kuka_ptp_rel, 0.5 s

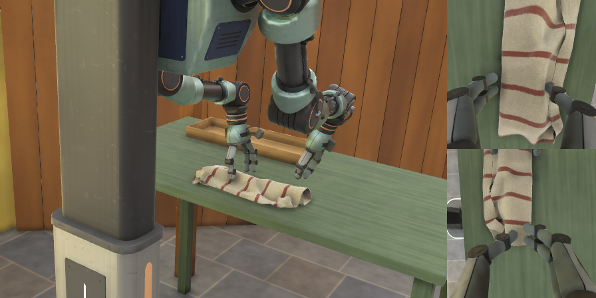R joints 29 -8 57 12 -85 3, 562 -85 83, 0 33 -94, 100 1 0, 8, tips 0 -15 145, 12 10 147, -12 10 146. L joints 29 -9 49 2 -78 4, 556 105 37, 0 -18 -98, -100 0 0, 79, tips 0 48 146, 12 -47 147, -12 -47 147. Torso joints 870. Base. Camera -795 -681 660, 80 50 -34, 55 -83 6

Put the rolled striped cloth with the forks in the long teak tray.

R: PTP_REL {A1 -0.09, A2 -1.53, A3 -0.41, A4 -4.70, A5 0.23, A6 1.08}
R: GRIP(69.7)
R: SET_thumb({thumb_x 0.0, thumb_y -23.3, thumb_z 0.2})
R: SET_index({index_x 0.0, index_y 22.0, index_z 0.0})
R: SET_middle({middle_x 0.0, middle_y 22.2, middle_z 0.0})
L: PTP_REL {A1 -0.15, A2 -0.39, A3 0.48, A4 -1.93, A5 -0.39, A6 0.55}
L: GRIP(92.0)
